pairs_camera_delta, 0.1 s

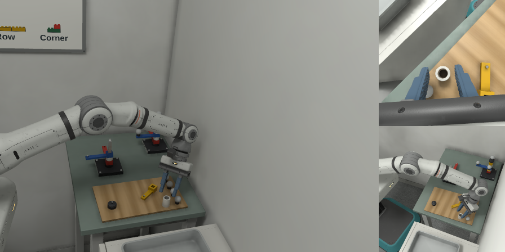R -77 237 1386, -29 96 0, -93 -28 23, 40. Camera 968, 14 -86 -49

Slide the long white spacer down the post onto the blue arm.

position x=-4 y=+21 z=+13
